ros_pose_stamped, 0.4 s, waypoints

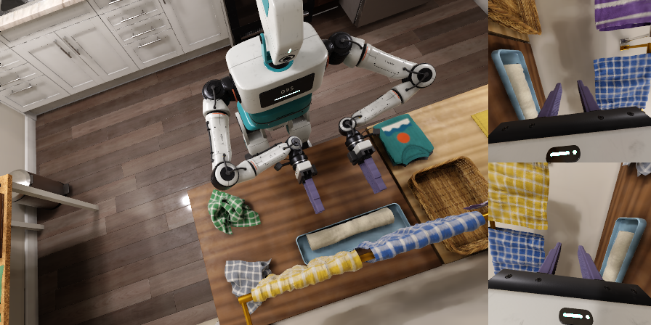R 551 -45 1023, 100 -3 -4, -4 0 -100, 43. L 558 180 1019, 100 -3 -4, 4 0 100, 40. Base. Camera 658 -225 1976, -37 -1 -93, 33 93 -14
right_pose: {position: {x: 0.5515, y: -0.0450, z: 1.0225}, orientation: {x: -0.502, y: 0.518, z: -0.498, w: 0.481}}
right_gripper: {position: 0.0428}
left_pose: {position: {x: 0.5576, y: 0.1802, z: 1.0186}, orientation: {x: 0.518, y: 0.503, z: 0.484, w: 0.495}}
left_gripper: {position: 0.0404}
base: {forward: 0.0000, left: 0.0000, turn_left: 0.000}

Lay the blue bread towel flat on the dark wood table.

right_pose: {position: {x: 0.5510, y: -0.0343, z: 1.0325}, orientation: {x: -0.471, y: 0.487, z: -0.528, w: 0.513}}
right_gripper: {position: 0.0398}
left_pose: {position: {x: 0.5570, y: 0.1846, z: 1.0326}, orientation: {x: 0.485, y: 0.471, z: 0.515, w: 0.527}}
base: {forward: 0.0006, left: 0.0000, turn_left: 0.000}
